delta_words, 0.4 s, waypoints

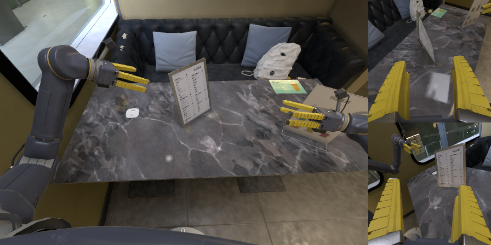R 361 436 411, -93 7 36, 36 43 83, 110. L -167 378 520, 71 54 45, 58 -10 -81, 92. Camera 729, 0 77 63, 100 0 0

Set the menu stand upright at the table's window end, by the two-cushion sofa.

R right 0 tipaway 0 L right 76 up 10 away 103 tipnear 12 ccw 1 tipleft 10 close 11
